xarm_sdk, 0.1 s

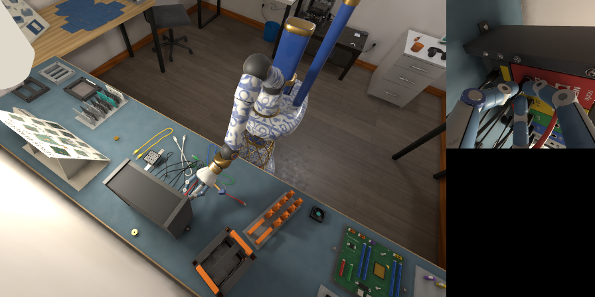R 711 -105 125, 82 -31 -48, 22 -60 77, 8, tips 0 -12 147, 10 6 148, -11 7 147. Base. Camera 915 93 953, -49 -18 -85, -44 89 7
arm.set_servo_cartesian([711.1, -104.8, 125.0, 121.9, -25.5, 54.5])
arm.set_gripper_position(51)
arm.move_thumb(0.0, -12.1, 147.0)
arm.move_index(9.8, 5.7, 147.5)
arm.move_middle(-11.4, 6.6, 146.7)
base.move(0.0, 0.0, 0.0)

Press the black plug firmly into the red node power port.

arm.set_servo_cartesian([711.2, -105.2, 125.0, 121.9, -25.5, 54.5])
arm.set_gripper_position(0)
arm.move_thumb(0.0, -7.1, 144.9)
arm.move_index(3.4, 1.5, 143.8)
arm.move_middle(-6.9, 4.2, 144.0)
base.move(0.1, 0.0, 0.0)
